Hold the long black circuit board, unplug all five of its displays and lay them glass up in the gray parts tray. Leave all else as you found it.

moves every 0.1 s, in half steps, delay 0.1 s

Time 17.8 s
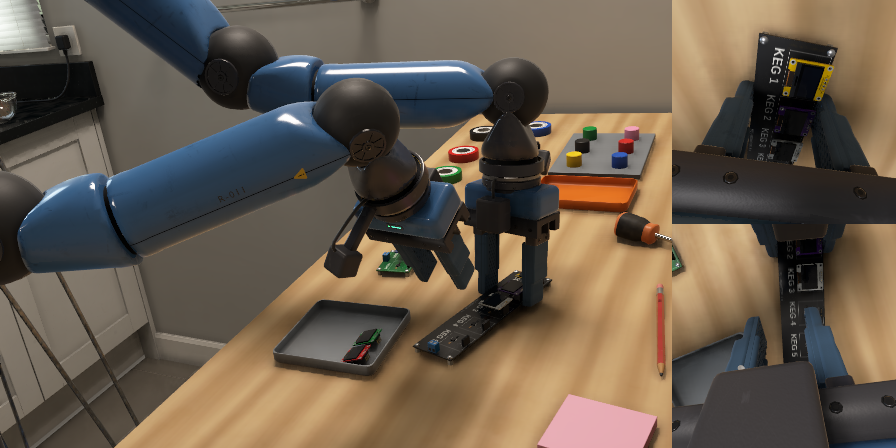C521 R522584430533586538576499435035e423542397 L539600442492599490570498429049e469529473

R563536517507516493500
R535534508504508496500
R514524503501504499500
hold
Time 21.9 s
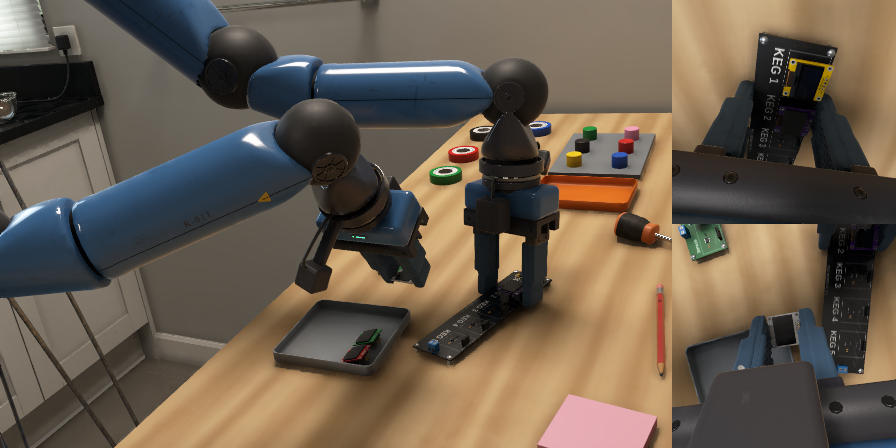C521 R507586435529583547586499449026e412548397 L539600442492599490570498429049e469529473

R480556502 L497514503
R496544501 L500506500
R500524500500500500510 L503500500500500503513
R501508499500500500509 L503498500
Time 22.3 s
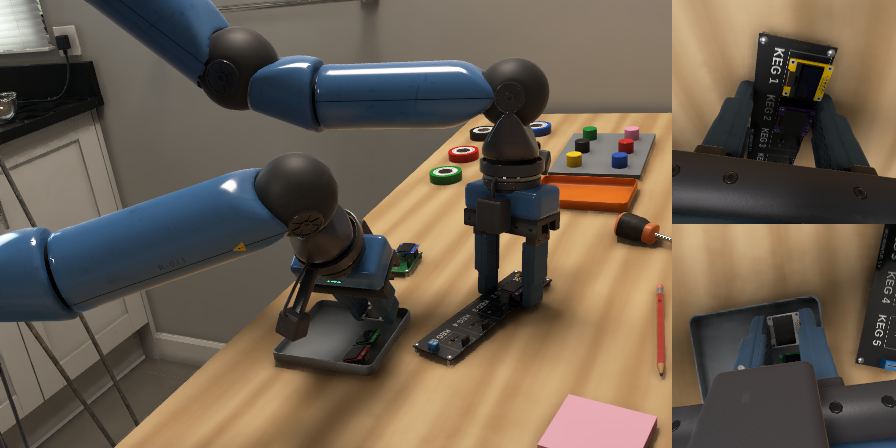C521 R500597436524583550590500456026e407550396 L539600442491599490570499429049e469529473

R499504499
hold
hold
hold
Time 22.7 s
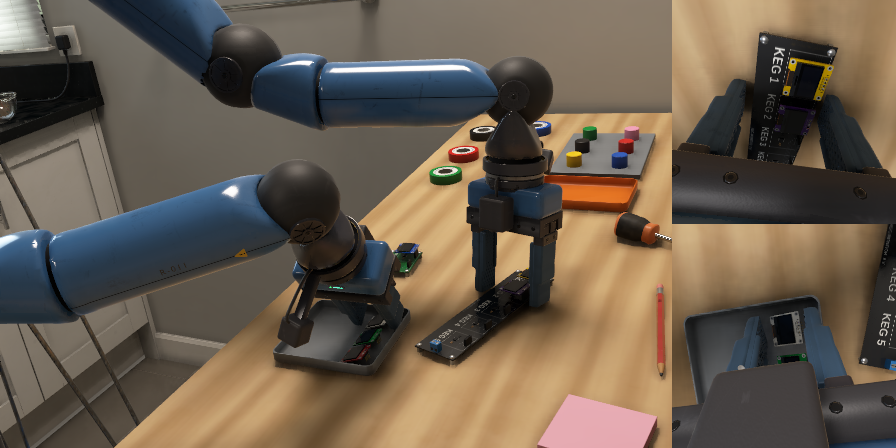C521 R500598436524583550590500456036e406550396 L539600442490599490570499429062e470529473

hold
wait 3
R497498500
hold
hold
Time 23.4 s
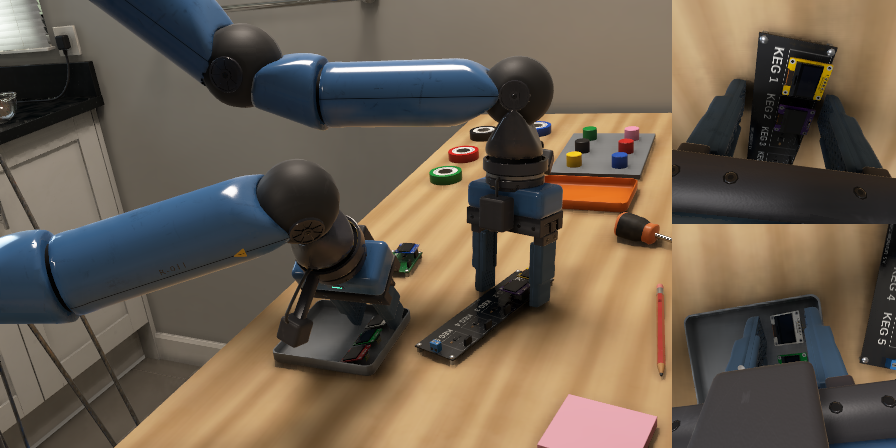C521 R500598436524583550590500456035e406550396 L539600442490599490570500429062e470528473

hold
R499496501 L500498500
R499486501e500486500 L500486500e501484499
R500470500e500468500 L500468500e501466499
R500456500e500458500 L500454500e500458500
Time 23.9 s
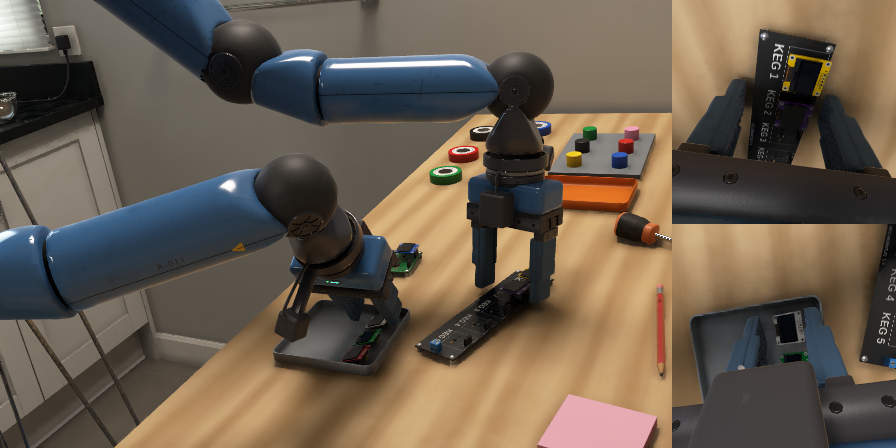C521 R500595436524583550590500456035e406549396 L539597442490599490570500429062e470527473

R499448499e500458500 L497450500e497460500
R499450499e500458500 L497450500e497460500
R500454500e500458500 L500454500e500458500
R500464500e500460500 L500466500e501458499
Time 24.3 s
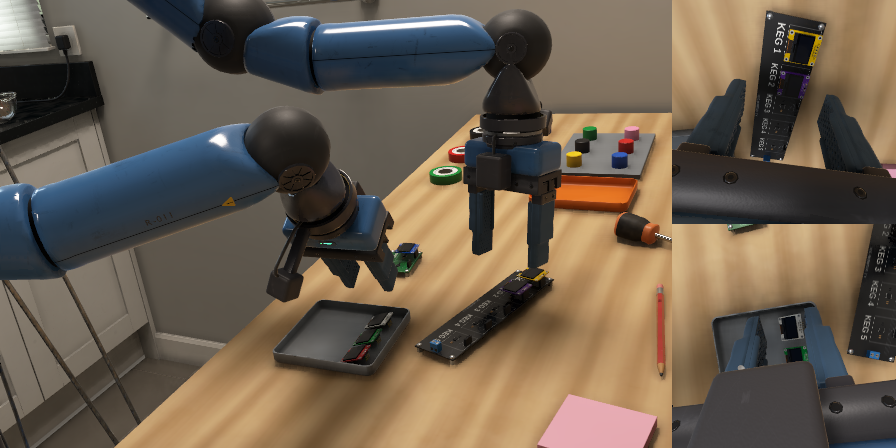C521 R500584436524583550590500456035e406540396 L539586442490599490570499429062e470518473

R500480500e500466500 L500480500e503462497
hold
hold
hold
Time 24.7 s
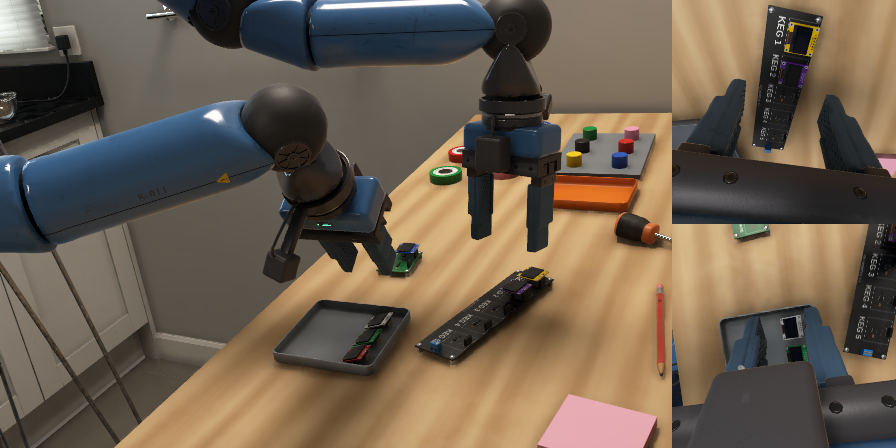C521 R500581436524583550590500456035e406533396 L539583442490599490570500429062e470511473

hold
hold
R517504498501506499506 L503506503504500496495
R538510494503514497525 L508514506510500490477
R565514488504524496500 L515520510516500485500
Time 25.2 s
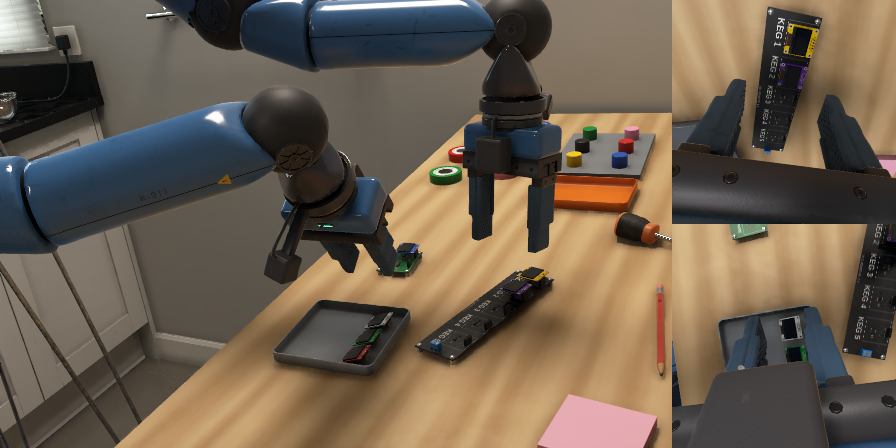C521 R501581436526583550589500454035e407533396 L540583442491599491570500429062e470511473

R588516483506532494523 L522522512522500479480
R595520481507534493500 L524524511523502475500
R588526483507532493500 L521524510522502477500
R560530487506522494500 L514522509516500482500
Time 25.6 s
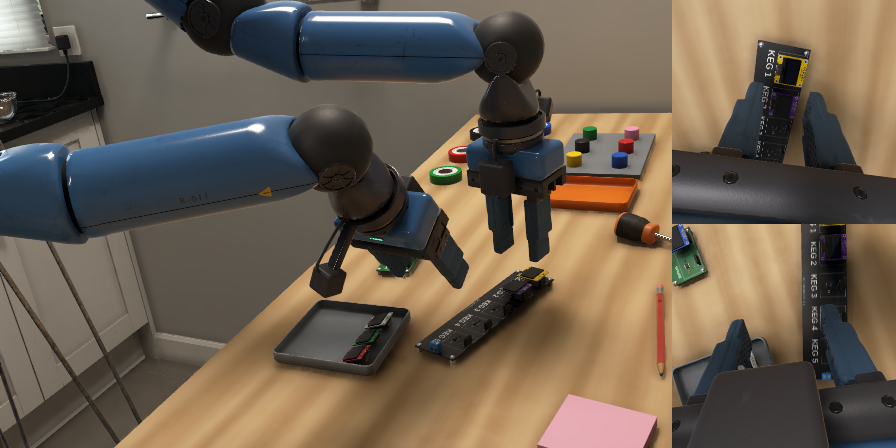C521 R519585433539579547577500437062e417528396 L544588445506600506570500428035e468513470

R531528492504512496500 L511518506509500489500
R511518497 L504510504506500494500
L500502500
R500498500
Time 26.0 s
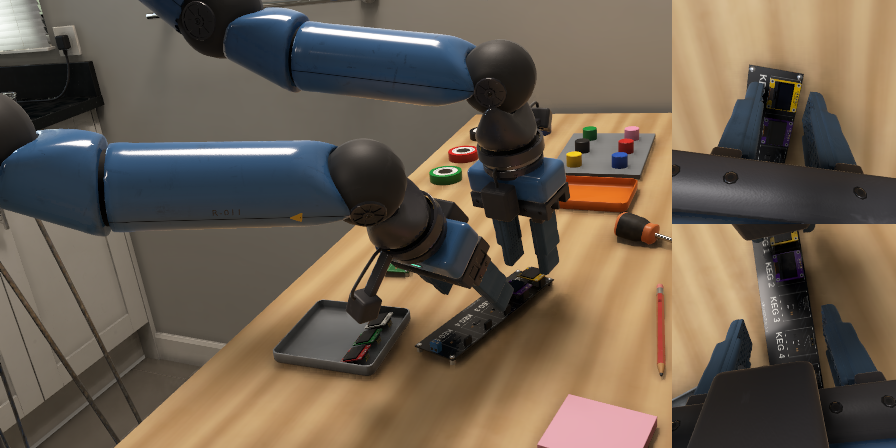C521 R528591431546577545570500428062e424524397 L547592446515598514570500428035e467512468

hold
hold
hold
R501516501 L503508503
R501532501 L504518504500498500500
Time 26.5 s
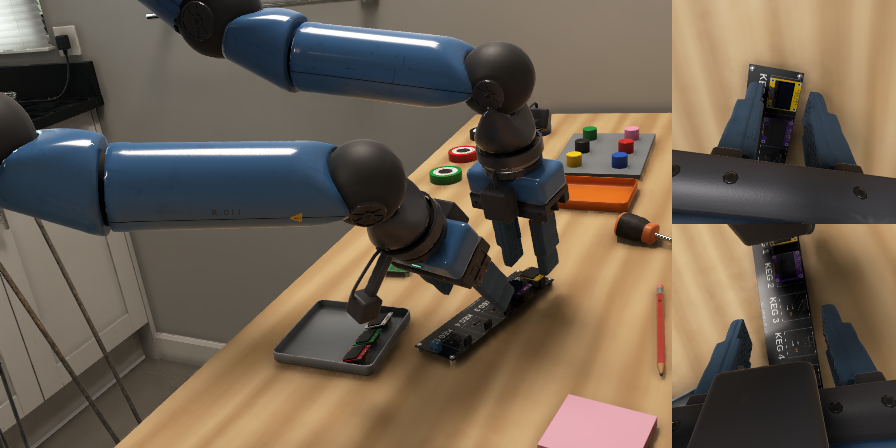C521 R528591431546577545570500428062e424524397 L546592446515598515570500428035e467512468

R503534500 L503518503
R501528499 L503514500
R499514499 L500510500
hold
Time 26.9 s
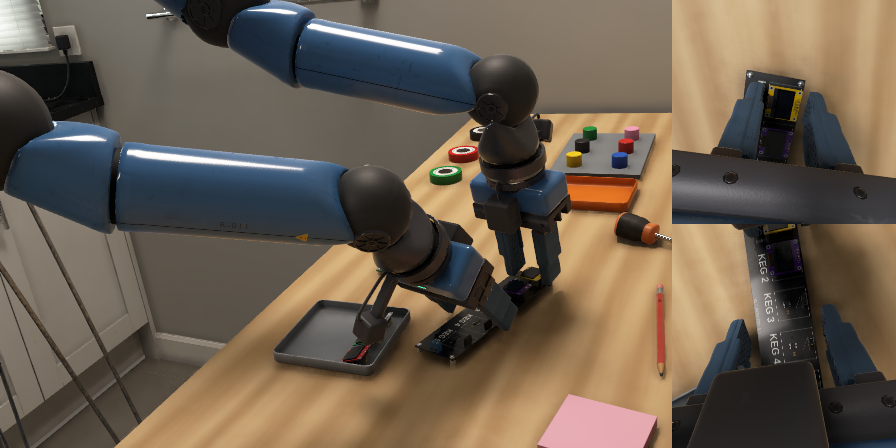C521 R528598431546577545570500429062e428521397 L547596447515598515570500429035e470509467

R500498500
R500500500500500500460
R500498500500500500460
R500498500500500500460
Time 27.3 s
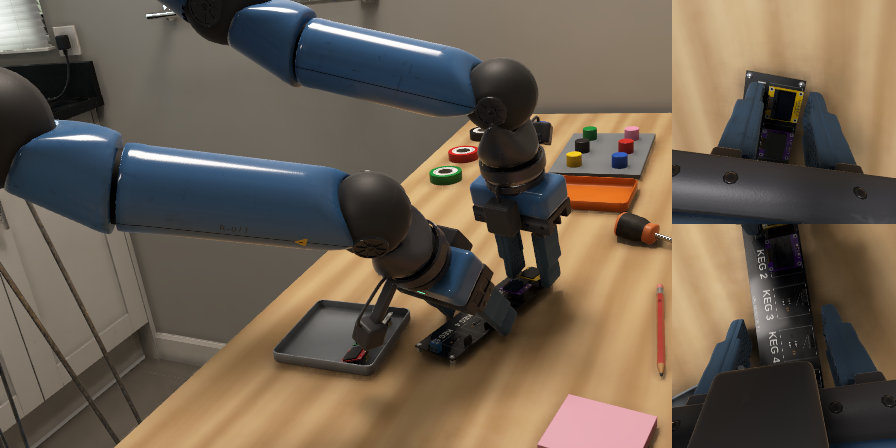C521 R528598431546577545570500428062e428521397 L547597447515598515570500429035e470509467

hold
hold
R500500500500500500460 L500498500
R499500501500500500490
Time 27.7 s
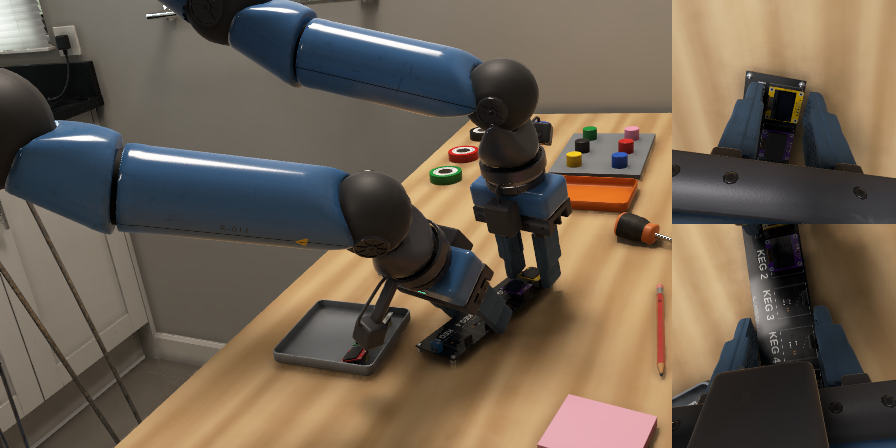C521 R528598431546577545570500429049e428521397 L547597447515598515570500429035e470509467

R496506501500500500490
R494512500500500500490
R492518500
R490522501
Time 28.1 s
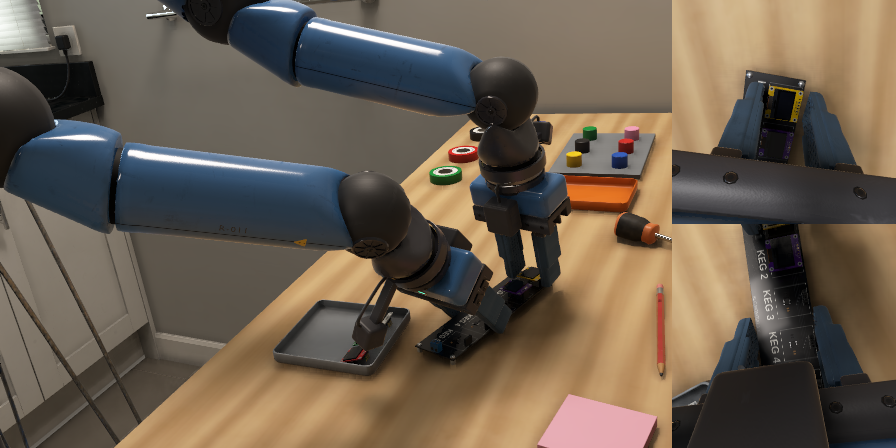C521 R528598431546576545570500428049e428521397 L547596446515598515570500429035e470509467

hold
R490524501
hold
hold
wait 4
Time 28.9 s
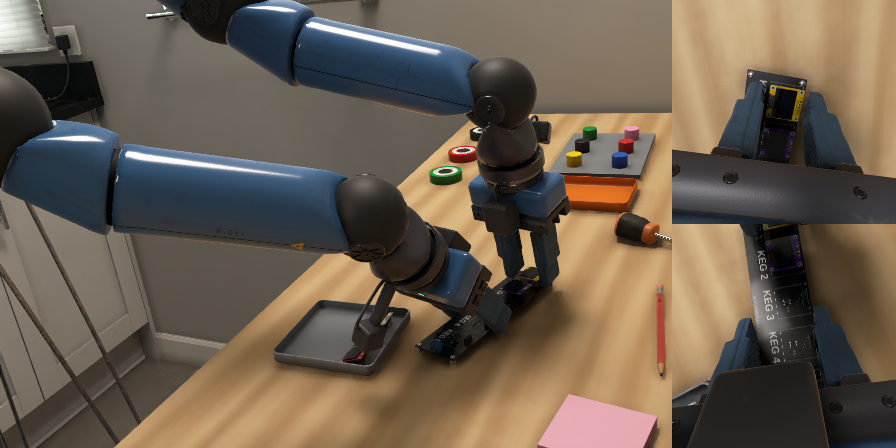C521 R528598431547575546570500428049e428521397 L547596447515598515570500429035e470509467

L506504500
hold
hold
L503502500
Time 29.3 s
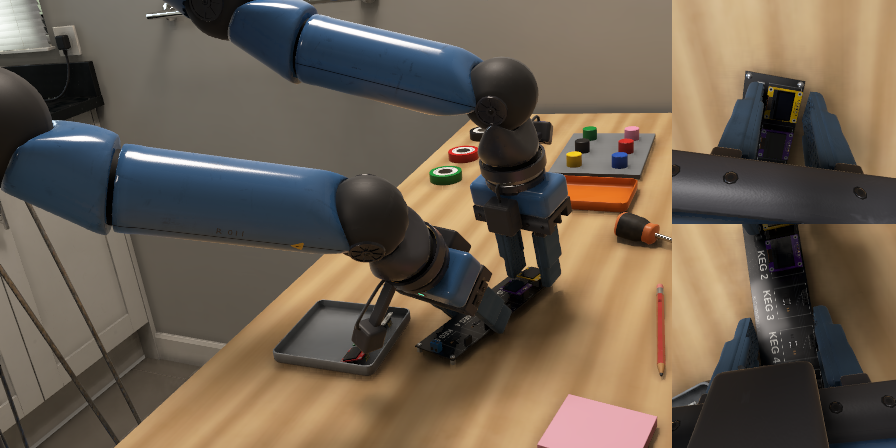C521 R528598431547575546570500428049e428521397 L547597447515598515570500429035e471508466

hold
L503502500500500500492
hold
hold
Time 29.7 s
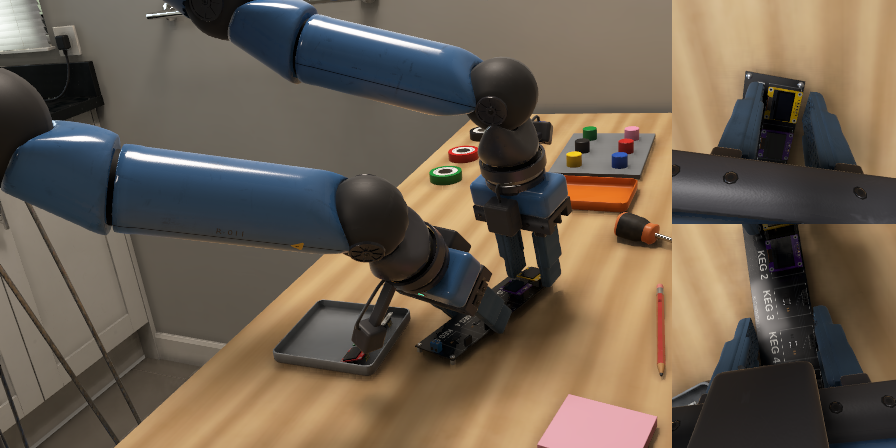C521 R528598431547575546570500428049e428521397 L547597447515598515570500429035e471508467

L503502500499500501492
hold
L504502499500500500492
hold
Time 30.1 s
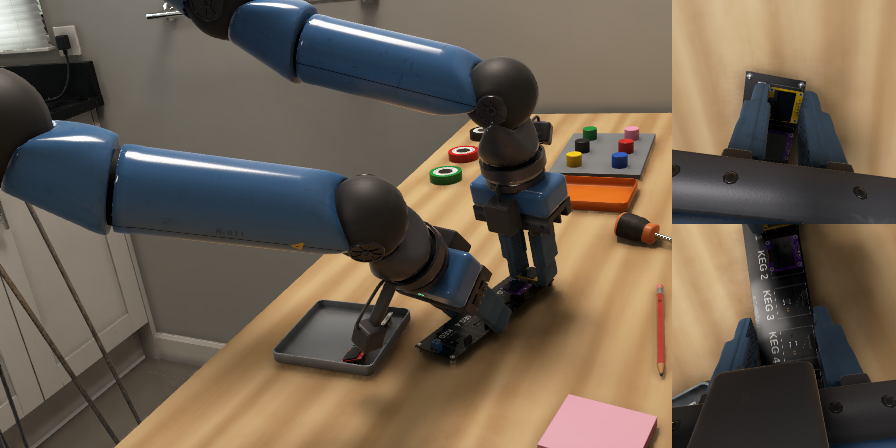C521 R528598431547575546570500428049e428521397 L547597447515598514570500429026e471508467

L504502499500500500492
hold
L504498499
L506494497
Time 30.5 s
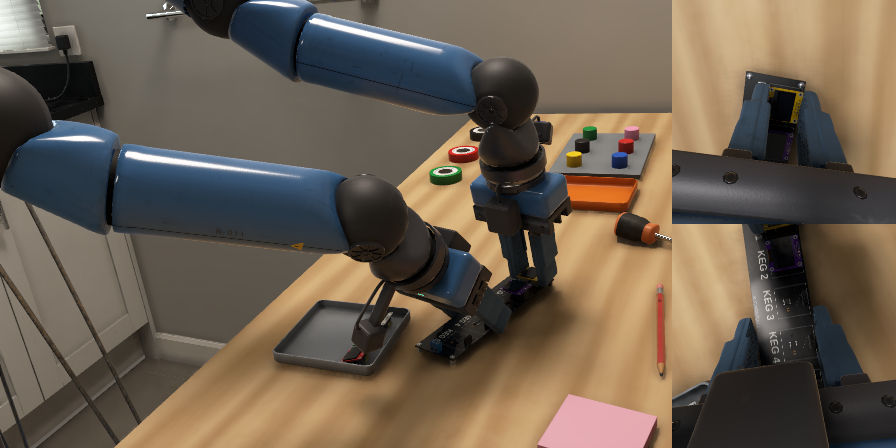C521 R528598431547575546570500428049e428521397 L547597447515598515570500429026e471507466

L504488499
L504484499
L504482499
L501486499
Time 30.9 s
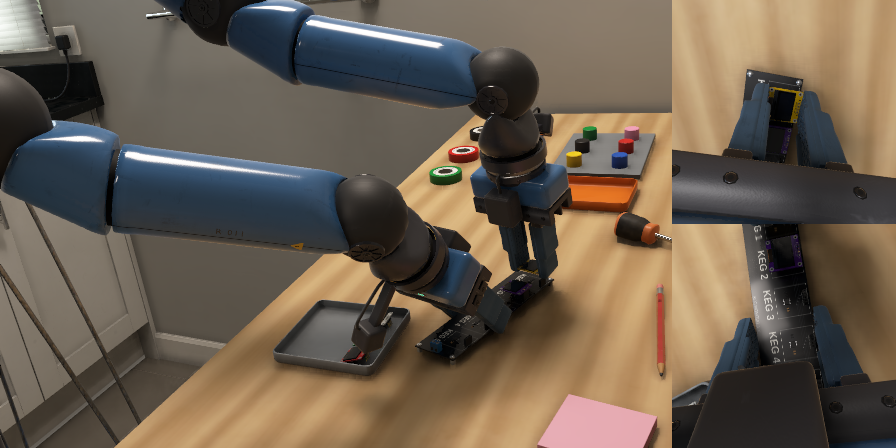C521 R528598431547575546570500428049e428521397 L547593446515598514570500429026e470509467

L500494500
L501500501
hold
hold
L493488498500498500500
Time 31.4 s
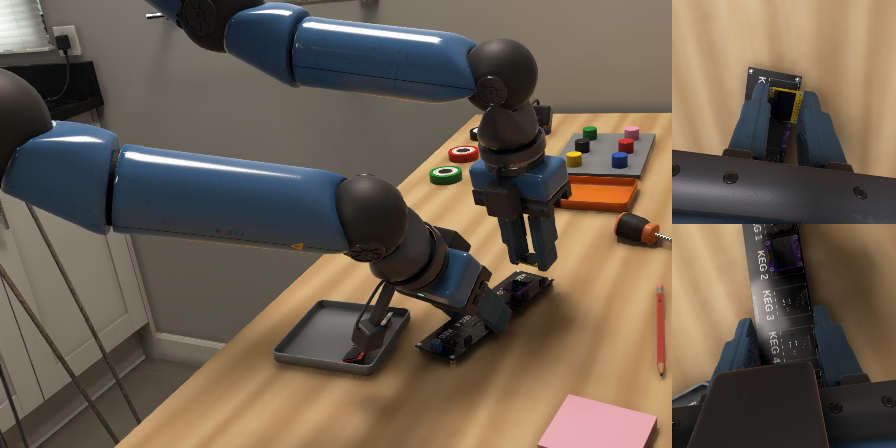C521 R528598431547575546570500428049e428521397 L547592446515598514570500429026e468511468

L477474497500496500500
L446474496501492501500
L420476494501488501500
L405484493500484503500
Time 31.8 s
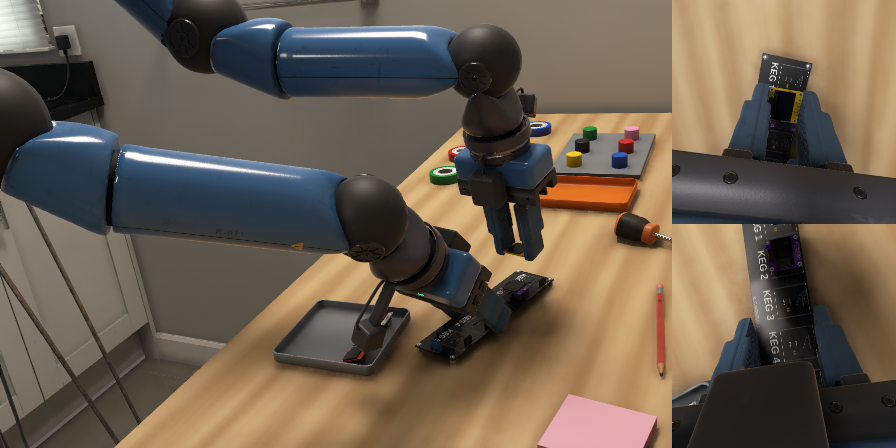C521 R528598431547575546570500428049e428521397 L541587446515598515573499431026e461518469

L403492493500482503500
L401500492501482501500
L400504493501484501500
L400510493500484503500
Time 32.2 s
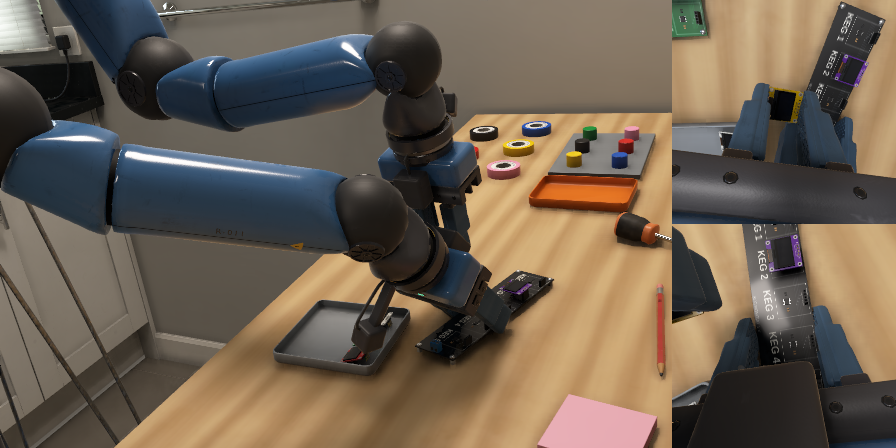C521 R528598431547575546570500428049e428521397 L519584444513598517581499441026e443530473

L401518492500484503500
L404528492501484501500
L413536492500484500500
L439548494499488501500
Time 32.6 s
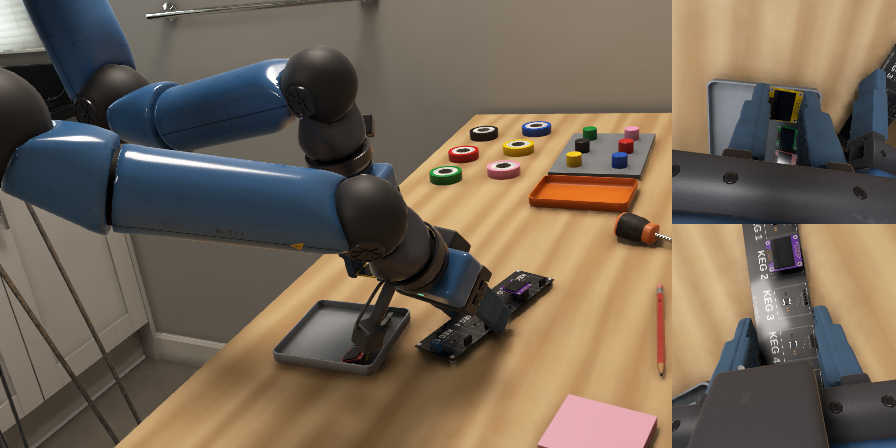C521 R528598431547575546570500428049e428521397 L497587442511598518587500451026e427536479

L470556498
L492544500
L500524500500500500510
L500510500500500500509
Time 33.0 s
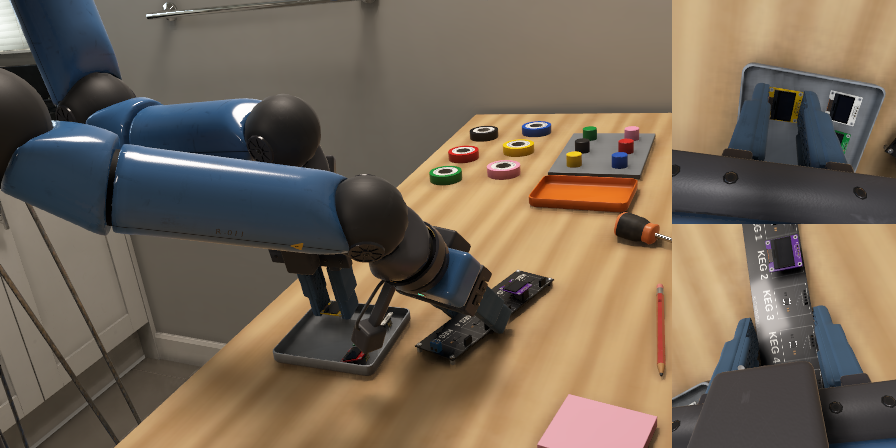C521 R528598431547575546570500428049e428521397 L488597441509598518590500456026e422538482

hold
hold
hold
hold
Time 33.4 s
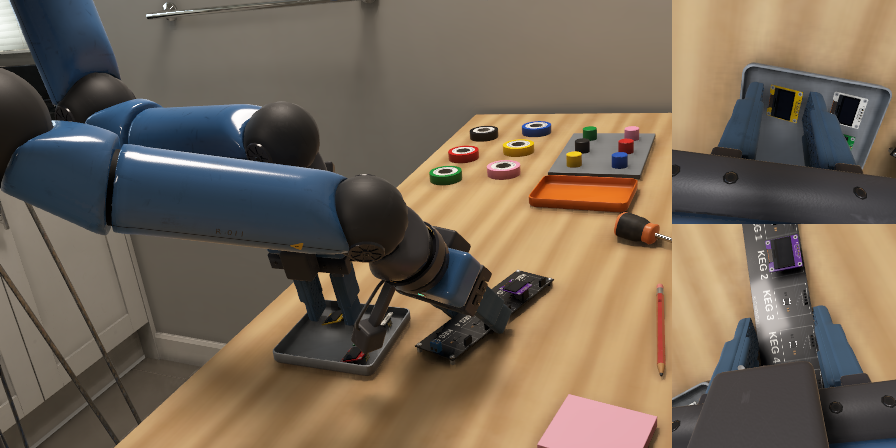C521 R528598431547575546570500428049e428521397 L488598441510598518590500456035e422538482

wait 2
L503482500
L508462500
L532450505497504503500
L561448512496510507500
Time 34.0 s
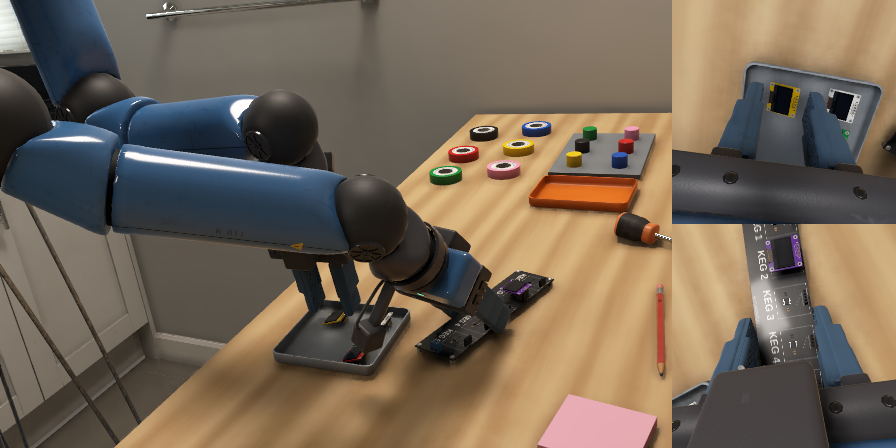C521 R528598431547575546570500428049e428521397 L488594441510598518590499456035e422538482

L583460512494514508500
L596478511493516507500
L603490507491518505500
L605498500490520507500
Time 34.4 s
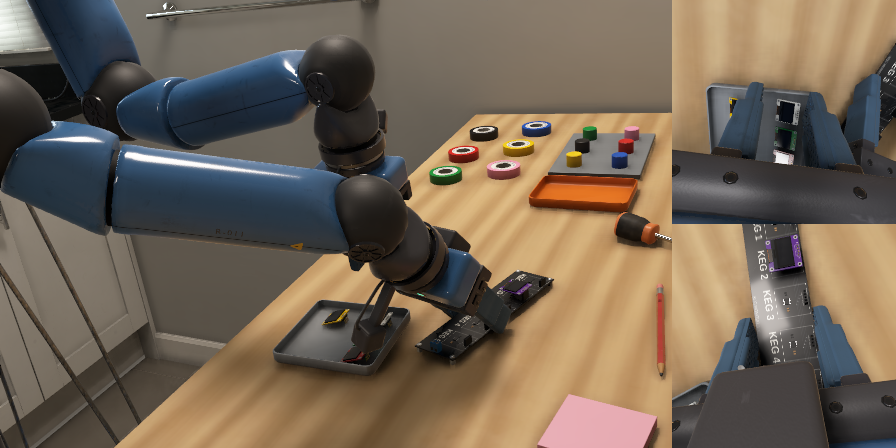C521 R528598431547575546570500428049e428521397 L505585444506599513585502447035e433534478

L602504494490518507500
L599510489491518505500
L590520484491516505500
L580526480491514503500
